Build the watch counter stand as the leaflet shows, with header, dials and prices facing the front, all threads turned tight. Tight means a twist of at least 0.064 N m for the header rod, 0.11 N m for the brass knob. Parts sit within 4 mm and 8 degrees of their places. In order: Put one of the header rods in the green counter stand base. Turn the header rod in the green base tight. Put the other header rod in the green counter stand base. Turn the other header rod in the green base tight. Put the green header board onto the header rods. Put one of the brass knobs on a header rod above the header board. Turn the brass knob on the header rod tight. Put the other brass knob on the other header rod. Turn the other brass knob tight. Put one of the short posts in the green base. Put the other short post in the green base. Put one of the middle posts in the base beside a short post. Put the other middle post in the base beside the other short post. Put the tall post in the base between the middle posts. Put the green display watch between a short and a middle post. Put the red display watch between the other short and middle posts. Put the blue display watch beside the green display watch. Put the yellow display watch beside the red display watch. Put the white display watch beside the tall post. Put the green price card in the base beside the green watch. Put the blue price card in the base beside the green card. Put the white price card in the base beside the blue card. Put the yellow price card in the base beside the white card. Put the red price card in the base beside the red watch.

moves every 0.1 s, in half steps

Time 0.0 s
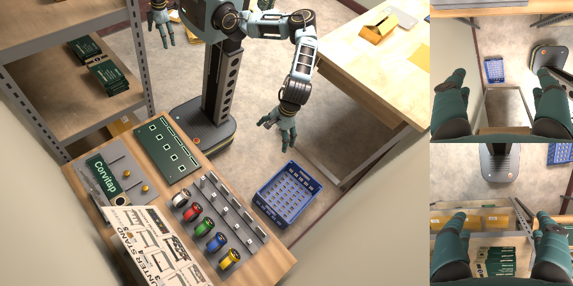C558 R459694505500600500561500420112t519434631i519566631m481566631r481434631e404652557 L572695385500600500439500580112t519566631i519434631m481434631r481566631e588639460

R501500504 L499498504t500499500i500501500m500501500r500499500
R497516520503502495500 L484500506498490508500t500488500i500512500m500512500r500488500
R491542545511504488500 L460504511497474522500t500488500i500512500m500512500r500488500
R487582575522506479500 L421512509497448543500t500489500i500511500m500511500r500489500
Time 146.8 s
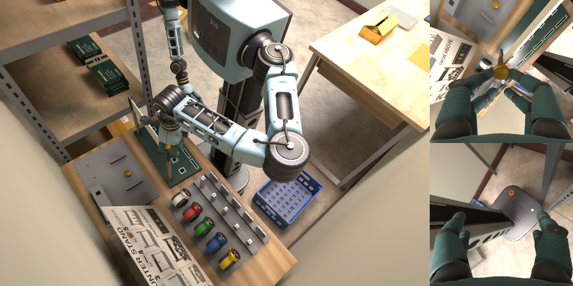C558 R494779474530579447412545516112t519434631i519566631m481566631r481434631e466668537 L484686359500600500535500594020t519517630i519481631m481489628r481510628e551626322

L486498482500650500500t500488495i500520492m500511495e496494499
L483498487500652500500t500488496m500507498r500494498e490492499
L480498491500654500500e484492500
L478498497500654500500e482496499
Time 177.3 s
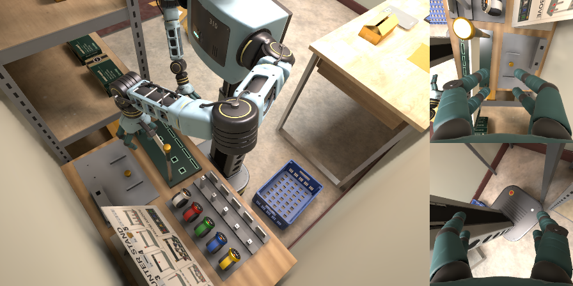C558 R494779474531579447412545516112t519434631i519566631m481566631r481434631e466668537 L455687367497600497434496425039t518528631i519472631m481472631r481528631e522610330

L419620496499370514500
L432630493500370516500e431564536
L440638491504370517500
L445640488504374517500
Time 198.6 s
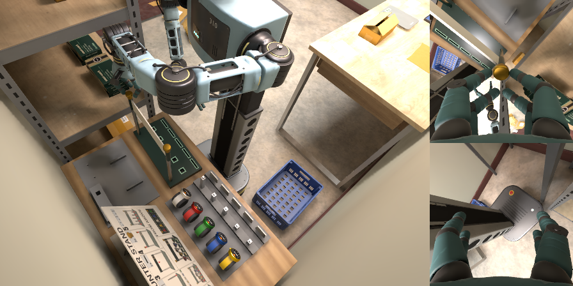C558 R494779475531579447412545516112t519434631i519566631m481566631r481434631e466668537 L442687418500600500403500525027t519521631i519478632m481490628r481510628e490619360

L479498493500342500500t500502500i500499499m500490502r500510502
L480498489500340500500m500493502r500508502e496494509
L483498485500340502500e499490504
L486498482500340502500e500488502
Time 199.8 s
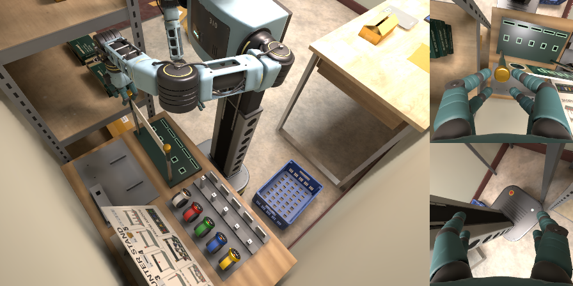C558 R494779474531579447412545516112t519434631i519566631m481566631r481434631e467667537 L438687410500600500580500440032t519524631i519476631m481477631r481523631e491614357

L527498492500340500500e511478488
L528500497500340500500e508482492
L528498503500342500500e507478496
L527500509500340500500e504480501
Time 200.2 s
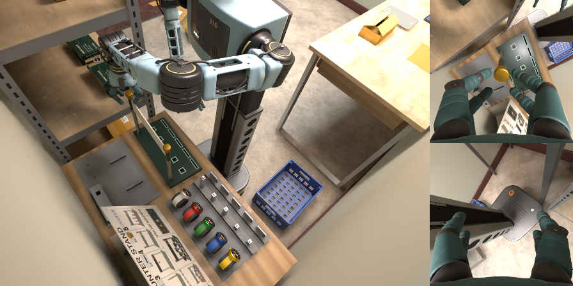C558 R494779474531579447412545516112t519434631i519566631m481566631r481434631e466667537 L442687409500600500597500523032t519524631i519476631m481476631r481523631e493611355

L526498513500340500500e500478506
L520498518500340500500e499478510
L516498518500350500500t500496500i500504500m500505500r500496500e497480514
L512500518500370500500e496482516
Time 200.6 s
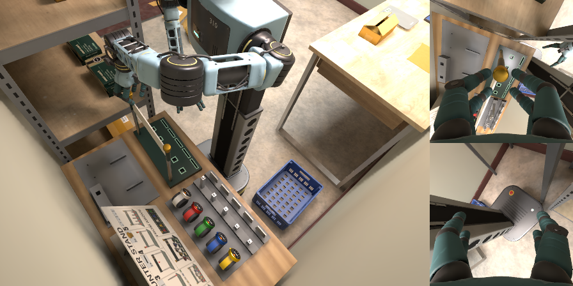C558 R494779474531579447412545516112t519434631i519566631m481566631r481434631e467667537 L445686412500600500545500589030t519523631i519477631m481477631r481522631e493607357

Lt500496500i500504500r500496500
L506500501500486500500t500496500i500504500m500504500r500496500
L502500492500552500500t500501500i500501500m500501500r500500501
L498500485500606500500t500497499i500506498m500506498r500495498
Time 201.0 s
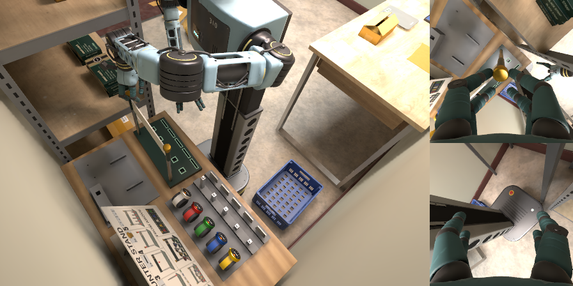C558 R494779475531579447412545516112t519434631i519566631m481566631r481434631e466667537 L446687413500600500523500597024t519519631i519479631m481482631r481518631e493607357

L492498482500636500500t500492497i500514495m500512495r500488495e503520486
L486498482502650500500t500488496i500520493m500518493r500482493e501522490
L483498485500654500500t500490496m500513494r500487494e500518494
L480500489500656500500t500488496i500519493m500509497r500491497e496520499
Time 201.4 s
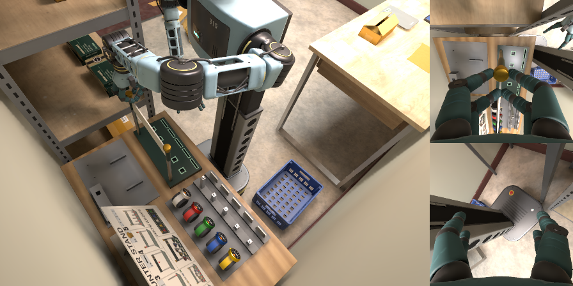C558 R494779474531579447412545516112t519434631i519566631m481566631r481434631e466667537 L444687410500600500578500563020t519517630i519481630m481494627r481507627e493610355

L479500495500658500500e496522501
L477500500500658500500e492522508
L478500507500658500500e488522514
L479498511500658500500e487516517
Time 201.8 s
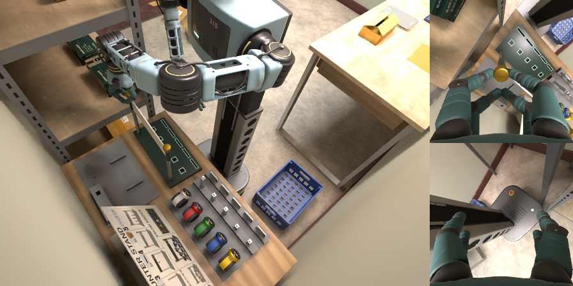C558 R494779474531579447412545516112t519434631i519566631m481566631r481434631e466668537 L440687409501600500596499471020t519518630i519482630m481494627r481506627e492613356

L482500516502658500500e487518517
L487500519502658500500e487518517
L490500522502658500500t500488496i500517494m500506497r500494497e490516516
L496500526500656502500e489512518
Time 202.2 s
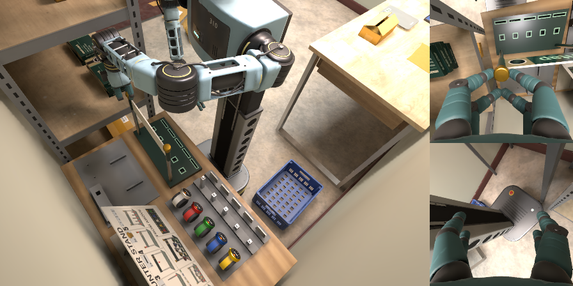C558 R494779474531579447412545516112t519434631i519566631m481566631r481434631e467667537 L437687412501600500539500408020t519518630i519482630m481494627r481506627e490616359

L501500527500656502500t500489496i500516494e492510515
L506500526500656502500m500505497r500495497e493512513
L512500526500658500500e496510507
L517500523500658500500e497508505
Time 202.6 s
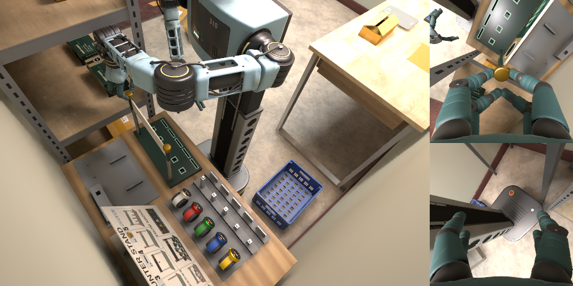C558 R494779474531579447412545516112t519434631i519566631m481566631r481434631e467667537 L437687416500600500456500410020t519518630i519482631m481494627r481506627e489618361

L522500520502658500500e500508498
L525500515502658500500e501506496
L526500511500658500500t500488496i500517493m500507497r500493497e504506491
L528500505500658500500e504502491
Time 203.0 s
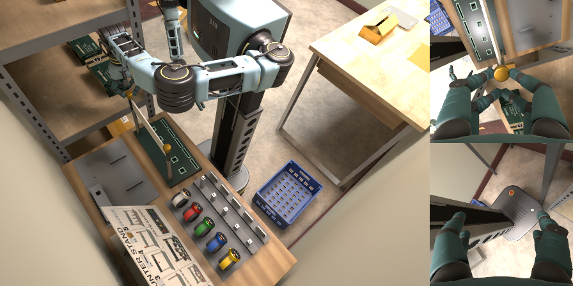C558 R494779474531579447412545516112t519434631i519566631m481566631r481434631e466668537 L440687418500600500403500476020t519518630i519482631m481494627r481506627e489619361

L527500501500646500500
L523500498500628500500
L517500496500596500500
L513500497500558500500
